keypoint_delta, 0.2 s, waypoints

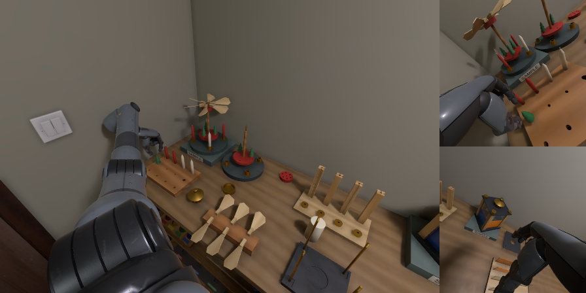R 554 322 0, 0 100 0, 81 0 59, 96, tips 17 -13 122, 29 106 123, 6 107 125, -18 107 121. L -300 552 730, 4 100 2, -66 4 -75, 14, tips 16 -25 123, 25 -68 125, 6 -44 75, -13 -40 66. Base. Head 54 36. Camera 1472, 0 59 81, 100 0 0

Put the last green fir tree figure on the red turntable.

R500500500t500500500 L502509499497501497503500504t500500500i500500500m500500500r500500500 B500500500 E500500
